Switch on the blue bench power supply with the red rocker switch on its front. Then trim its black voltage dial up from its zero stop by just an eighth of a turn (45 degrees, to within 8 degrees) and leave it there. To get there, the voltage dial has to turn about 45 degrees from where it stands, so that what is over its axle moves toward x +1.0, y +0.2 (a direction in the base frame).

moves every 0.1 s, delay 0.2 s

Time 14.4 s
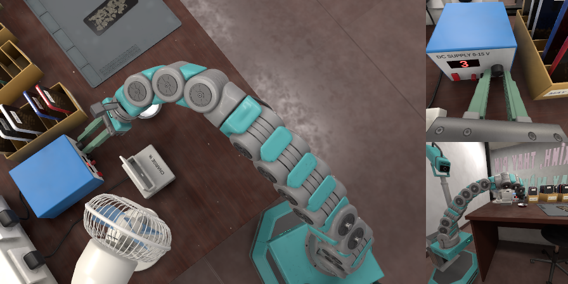C578 R420725294428556459454506589028e523684291

hold
hold
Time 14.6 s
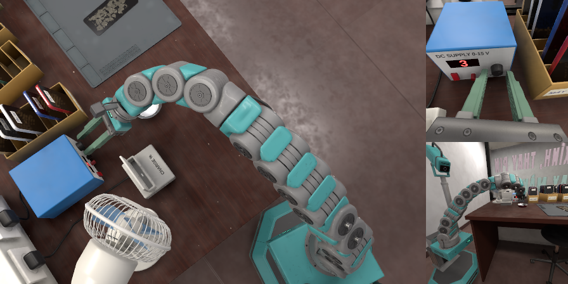C578 R420725294428556459454506589033e523684291

R502498500
R502497501500501501517
R506495504
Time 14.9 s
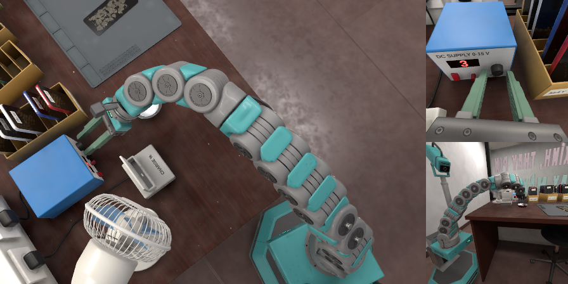C578 R420724294428556459454506589033e523683291

R513492507500501500500
R519487511
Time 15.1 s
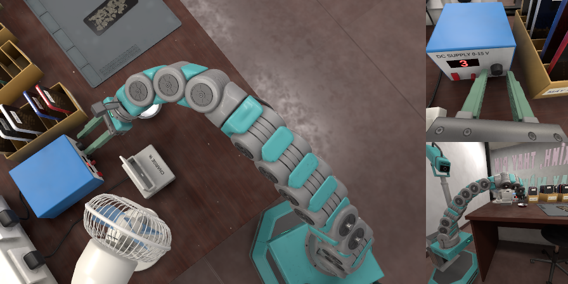C578 R422723296427555460455506589033e525683291

R523481513
R525478513500500499500
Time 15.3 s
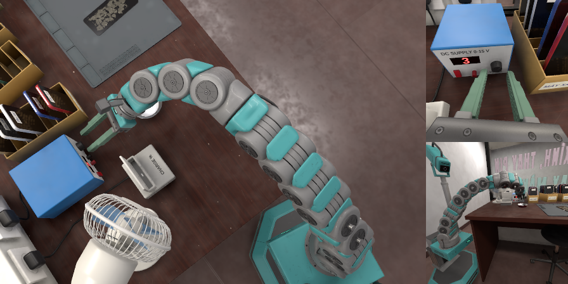C578 R426720298427556461456506590048e528681292

R523475511501499499500
R518477509
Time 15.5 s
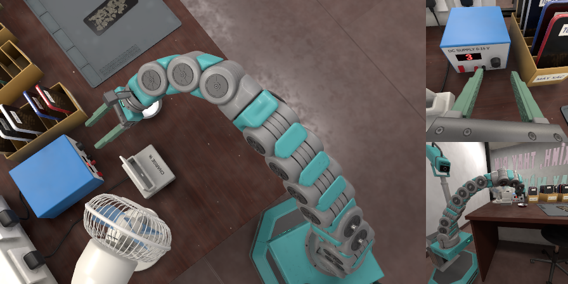C578 R430716300427556461456506590050e532678293

R512484505
R507492501
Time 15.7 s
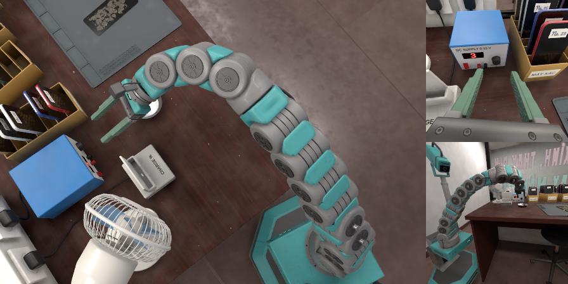C578 R434711303427557461456505590050e534677294

hold
R501498500
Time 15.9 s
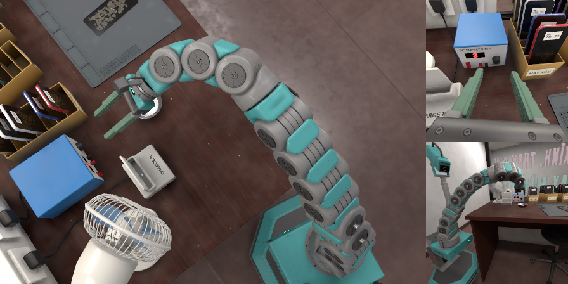C578 R436710303428557461455505589050e535676295

hold
hold
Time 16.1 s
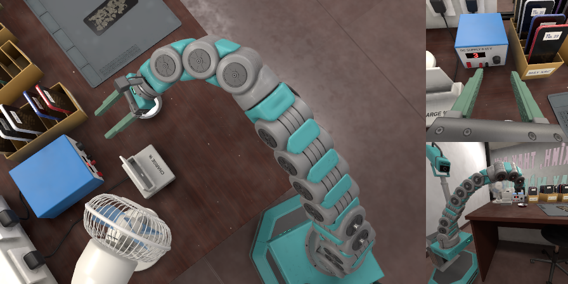C578 R436710303428557460455505589050e535676295

hold
hold
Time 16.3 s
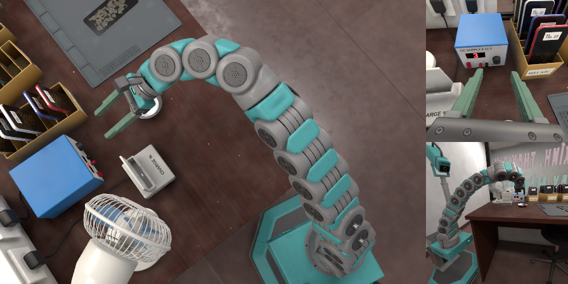C578 R436709303428557460455505589050e535676295

hold
hold
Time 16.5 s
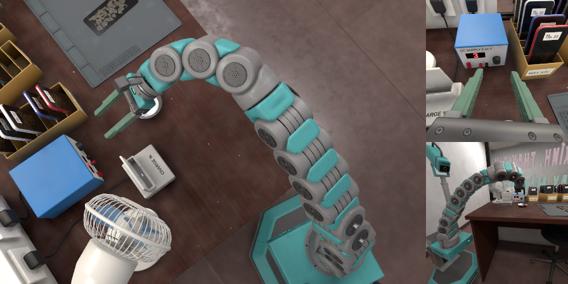C578 R436709303428557460455505589050e535676295

hold
hold
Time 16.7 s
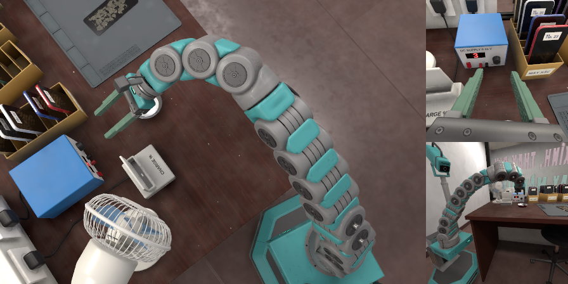C578 R436709303428557460455505589050e535676295

hold
hold
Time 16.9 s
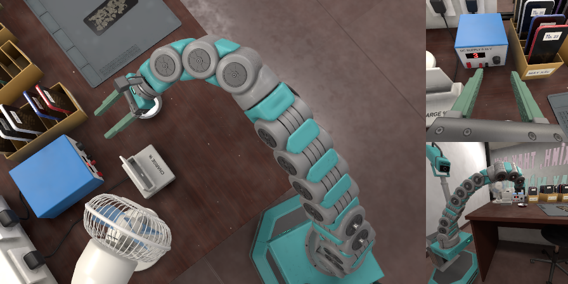C578 R436709303428557460455505589050e535676295

done
